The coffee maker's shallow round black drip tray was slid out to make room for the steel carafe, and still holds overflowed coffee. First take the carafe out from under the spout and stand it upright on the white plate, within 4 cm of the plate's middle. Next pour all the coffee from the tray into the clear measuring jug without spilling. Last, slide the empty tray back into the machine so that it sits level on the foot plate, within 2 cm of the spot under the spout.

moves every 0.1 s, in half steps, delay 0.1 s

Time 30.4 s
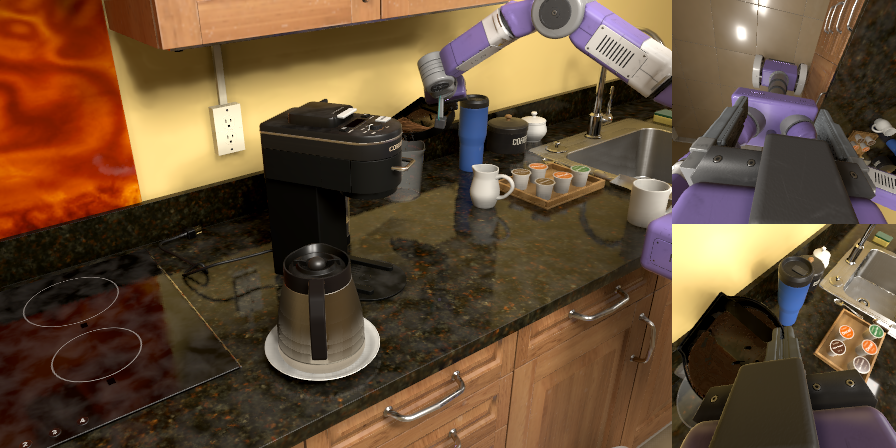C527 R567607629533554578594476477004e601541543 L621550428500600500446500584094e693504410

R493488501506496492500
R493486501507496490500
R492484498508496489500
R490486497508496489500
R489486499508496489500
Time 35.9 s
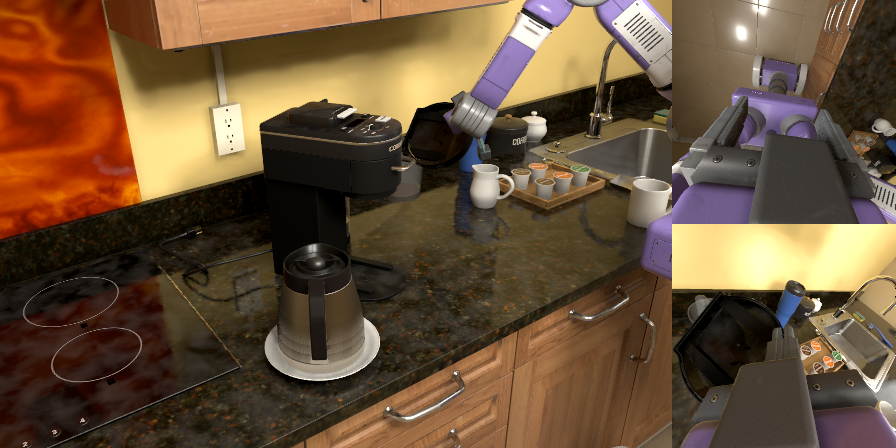C527 R568600584513526596586449503003e604524523 L621550428500600500446500584094e692504410

R520548402475496518500
R516552402475494518500
R510554404475494516500
R505556405475496516500
R500560405475496516500
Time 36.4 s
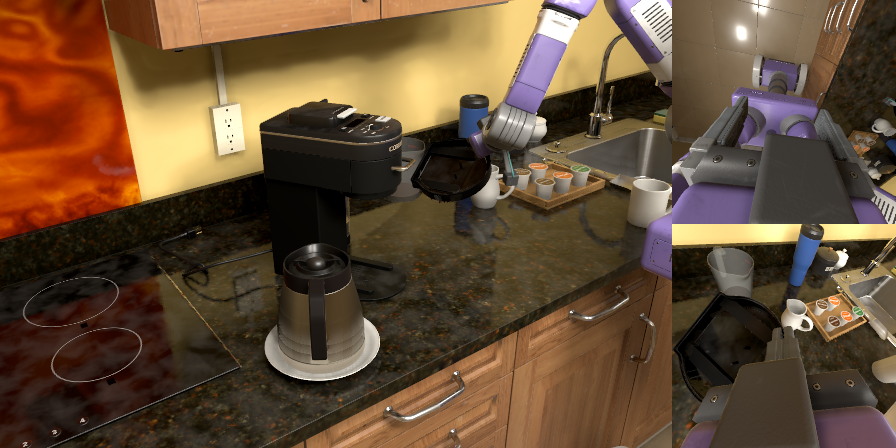C527 R573613558502549587593466517003e608520519 L621550428500600500446500584094e692504410

R498562406476496515500
R491564409478494516500
R486566411478494516500
R479568415478496516500e459534479
R475570419479496514500
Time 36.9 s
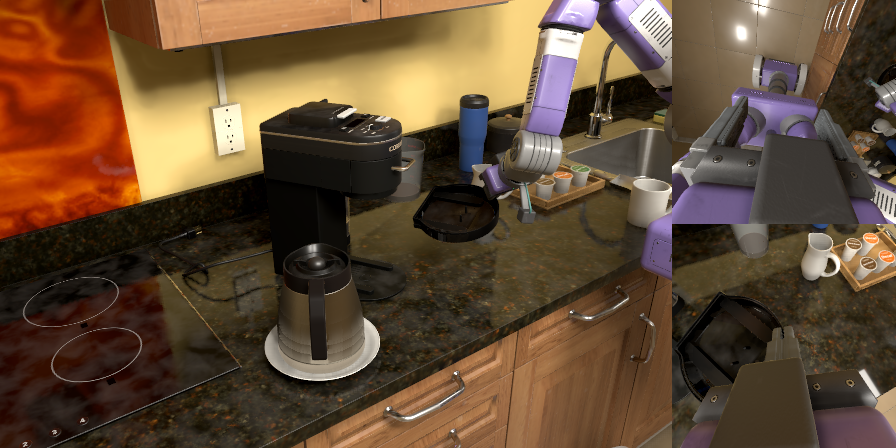C527 R571630533490565575595485527003e600524512 L621550428500600500446500584094e692504410

R468572424479496514500
R460572429482494513500
R450568440485496510500
R445560455492498507500
R445548476
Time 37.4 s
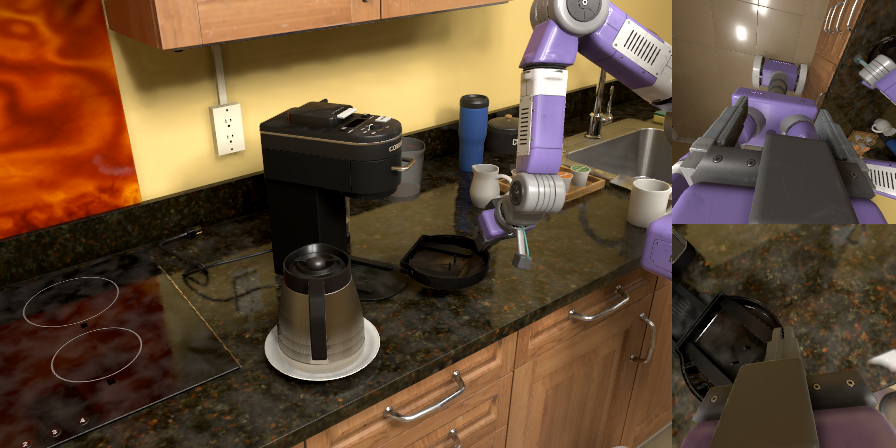C527 R562649514479575563595500531003e588537505 L621549428500600500446500584094e692504410

R452534493
R466518505
R480508508
R491504504
hold
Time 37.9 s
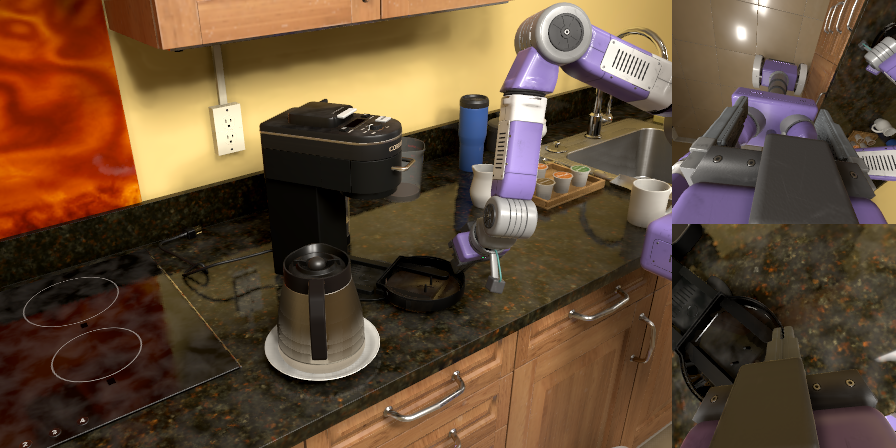C527 R551657511478575562595502531003e583546502 L621550428500600500446500584094e692504410

hold
hold
R496498503500498500500
R492500503
R488500505
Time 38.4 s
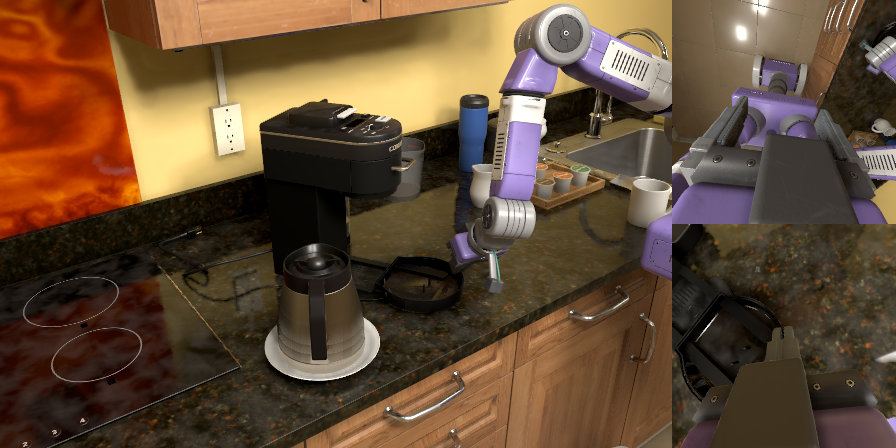C527 R550658511478576562595502532003e582546502 L621550428500600500446500584094e692504410

R487500507
R484500509
R480500512
R474500516500500500500
R467500519
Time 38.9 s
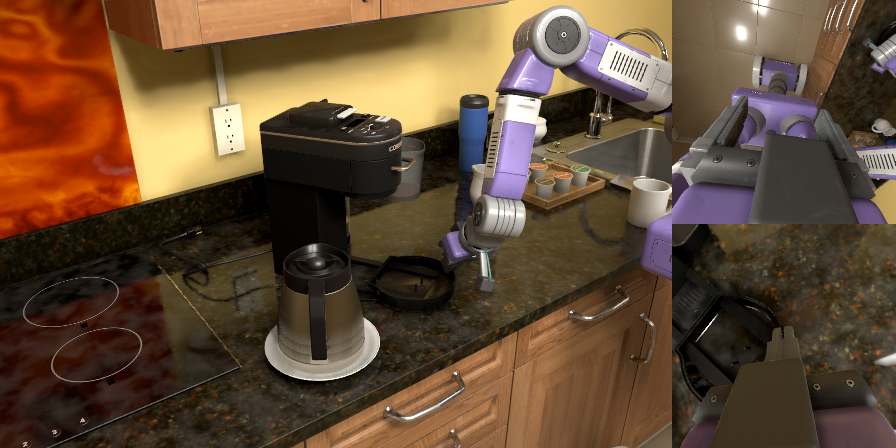C527 R546658513477576561595502532003e582547503 L621550428500600500446500584094e692504410

R461500522
R456498524
R455498526
R456500524
R459500522
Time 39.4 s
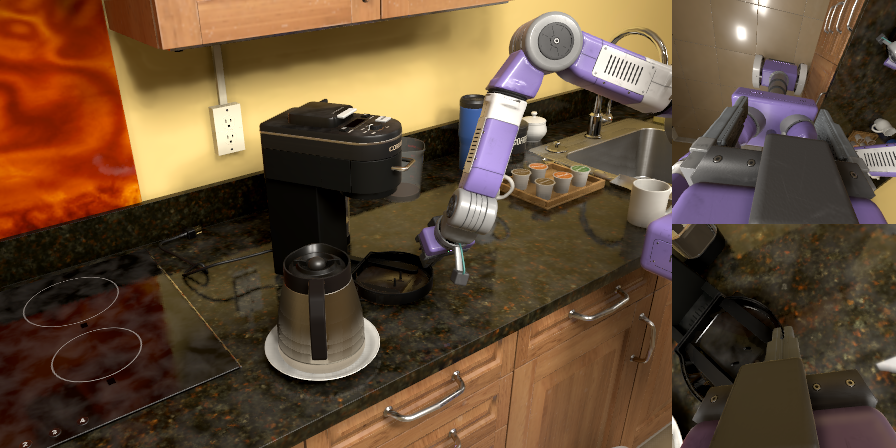C527 R535658519478576561595502533003e581550506 L621550428500600500446500584094e692504410

R465500520
R472500515
R478500511
R485502508
R493502505
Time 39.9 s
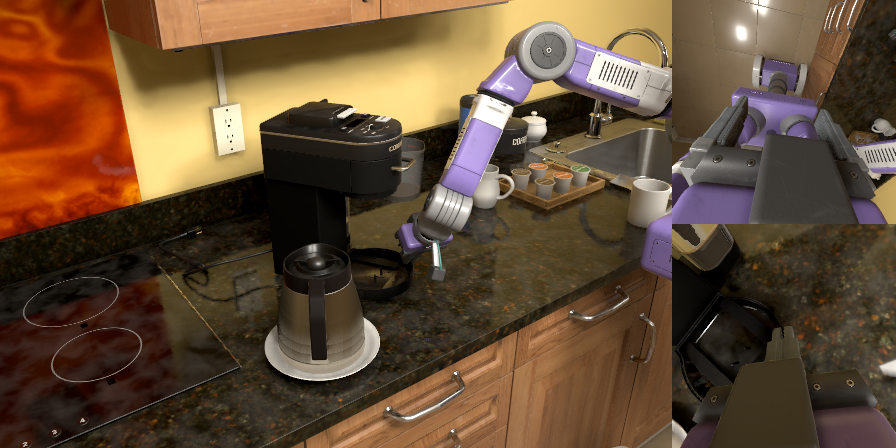C527 R526658524478576561595502533003e580553508 L621550428500600500446500584094e692504410

R496502503
hold
hold
hold
R500500500500500500517
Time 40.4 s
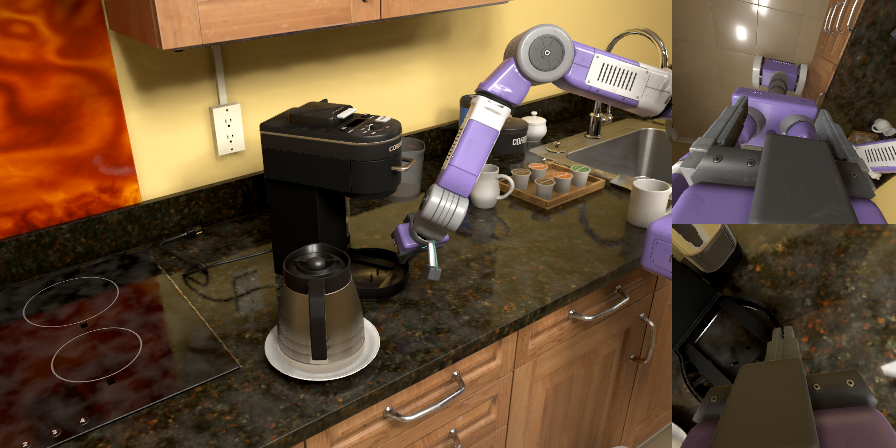C527 R525658525477576561594502533003e579554508 L621550428500600500446500584094e692504410

hold
hold
hold
hold
hold
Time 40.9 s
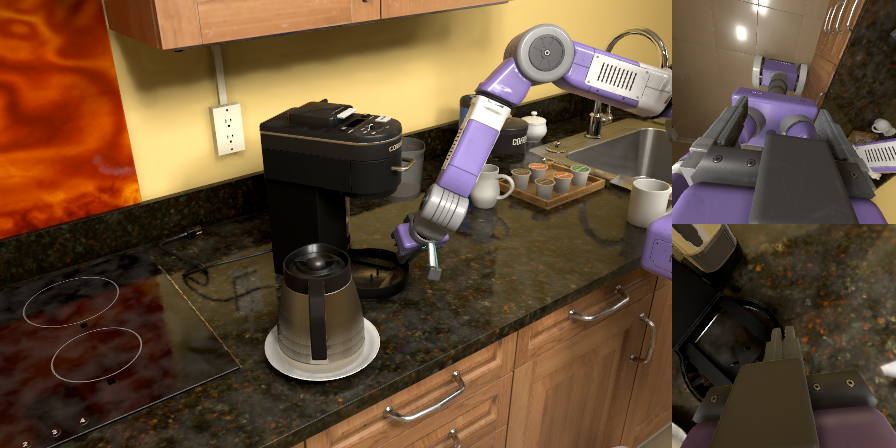C527 R525658525477576561594502533013e579554508 L621550428500600500446500584094e692504410

hold
hold
R501496498
R502490496
R504476493
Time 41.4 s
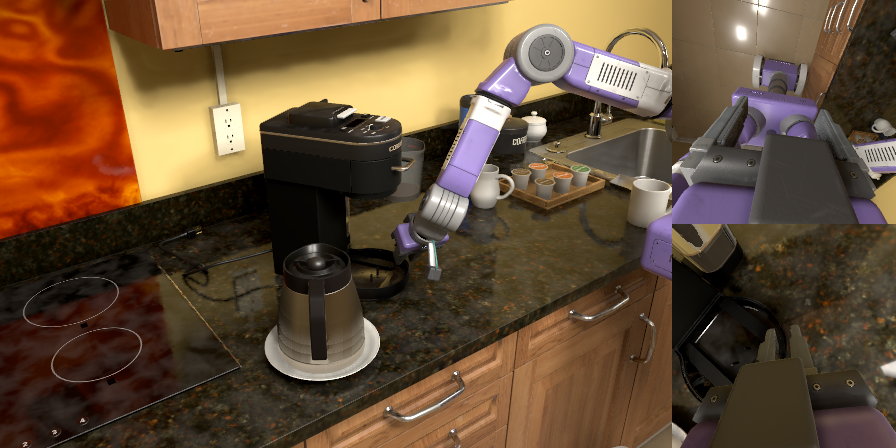C527 R525658525477576561595502533020e579554508 L621550428500600500446500584094e692504410

R506462489
R518454478
R541454465
R556456457
R563460454e523456494
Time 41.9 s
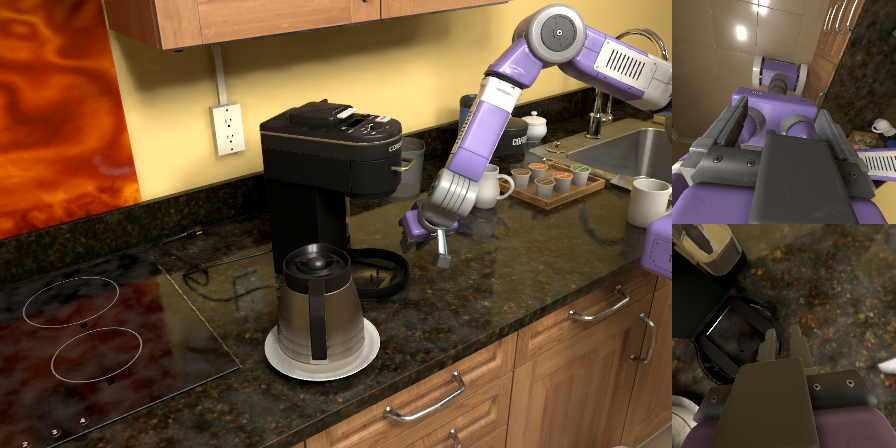C527 R530648520477576561594502533020e583545507 L621550428500600500446500584094e692504410

R559466457
R550474465501502498500
R535482476
R524488485
R512494490
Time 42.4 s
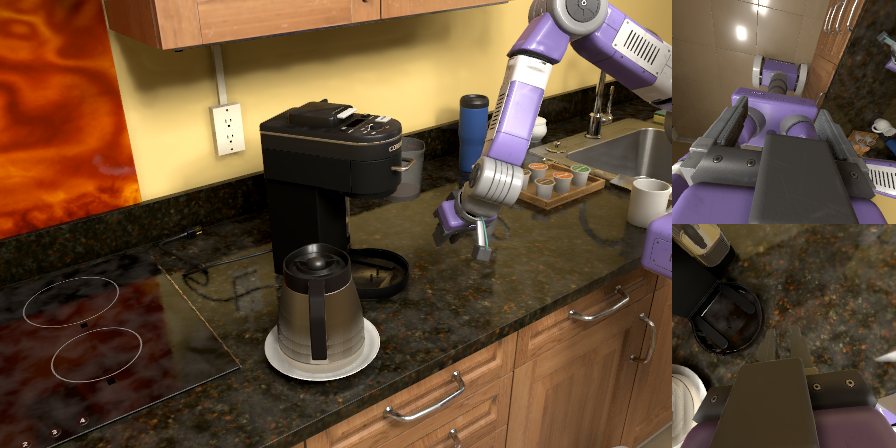C527 R544640510478576562595502532020e589536505 L621550428500600500446500584094e693504410

hold
hold
hold
hold
hold
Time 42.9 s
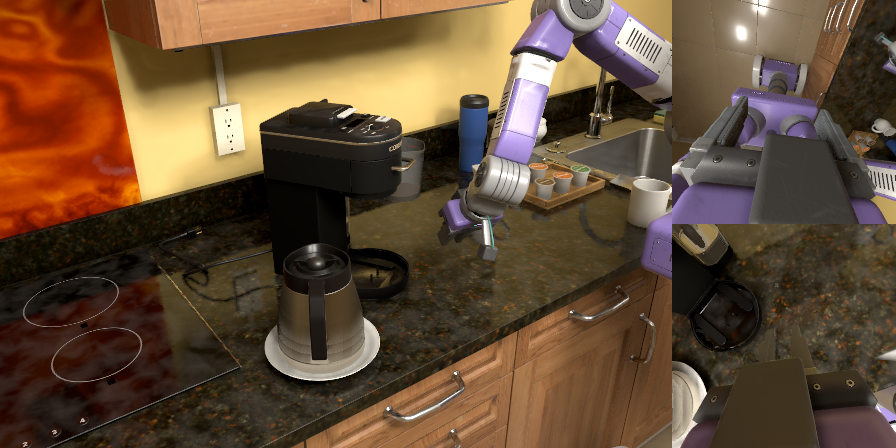C527 R545639508478576562595501532020e589535505 L621550428500600500446500584094e693504410

hold
hold
hold
hold
hold
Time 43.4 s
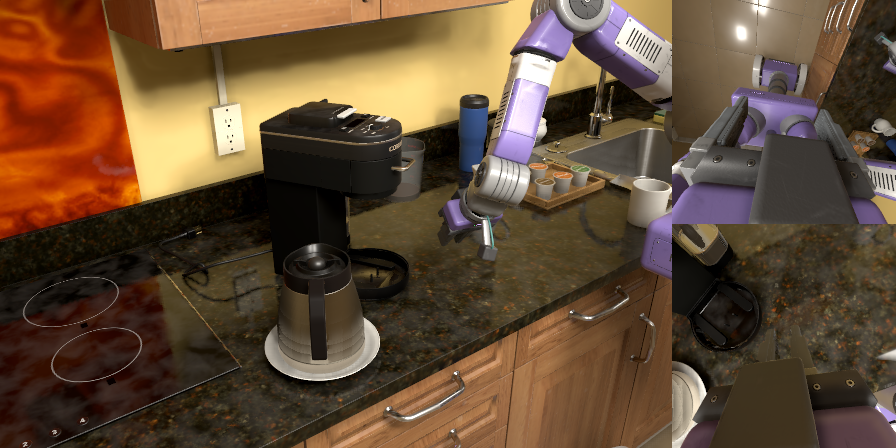C527 R545639508478576562595501532020e589535505 L621550428500600500446500584094e693504410

hold
hold
hold
hold
hold
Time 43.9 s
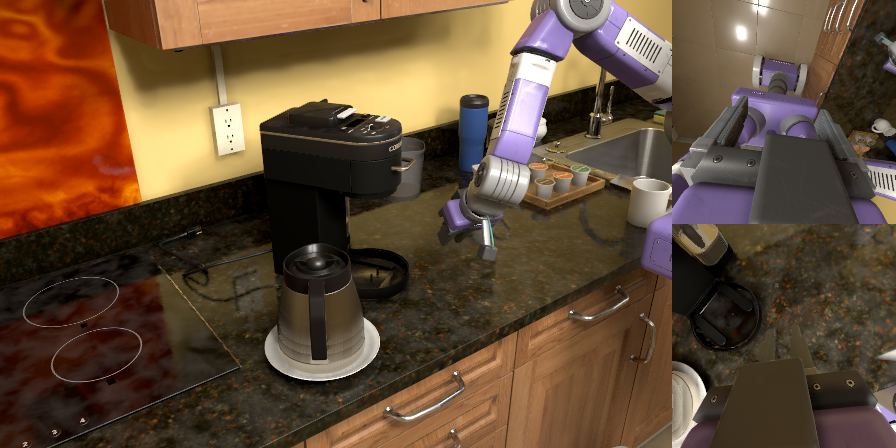C527 R545639508478576562595501532020e589535505 L621550428500600500446500584094e693504410

done
